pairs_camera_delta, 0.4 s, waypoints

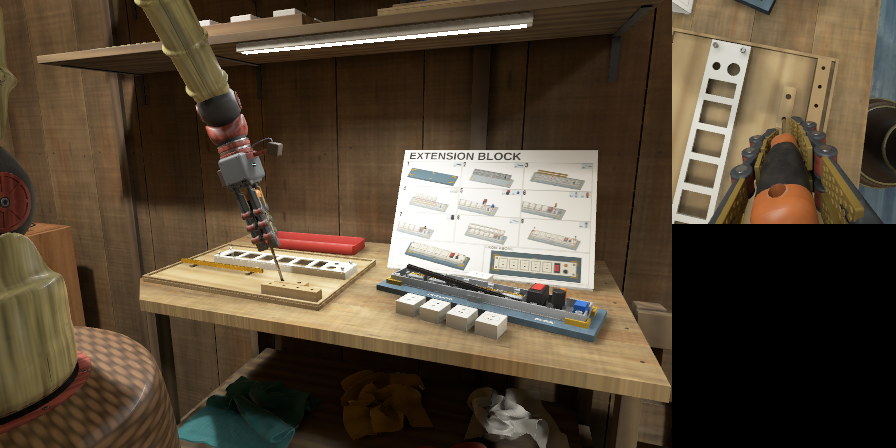R -136 31 922, 33 93 14, -20 21 -96, 26. Base. Camera 1130, -2 -98 -21

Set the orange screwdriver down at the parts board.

position x=+0 y=+0 z=+0 rotation rx=-0.1 ry=+0.1 rz=-0.1 grip=+30
